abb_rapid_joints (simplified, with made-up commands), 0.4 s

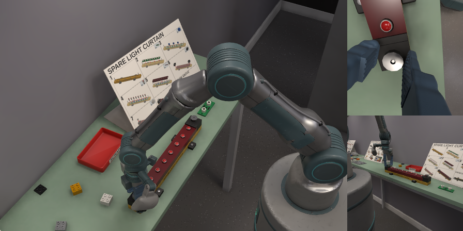R joints -23 39 107 -1 35 -34, 520 205 66, -1 -1 -100, -84 54 0, 36. Torso joints 245. Base. Camera 75 899 1276, 30 -64 -71, -91 -42 0
MoveAbsJ [-23.0,38.7,106.7,-0.7,34.9,-33.7], v10, fine, tool0;
g_MoveTo 35.8;
Set_torso [244.6];
Set_base [0.0,0.0,0.0];

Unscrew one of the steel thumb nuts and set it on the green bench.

MoveAbsJ [-23.1,39.9,104.2,-0.5,35.8,19.7], v40, fine, tool0;
Set_base [0.1,0.0,0.0];
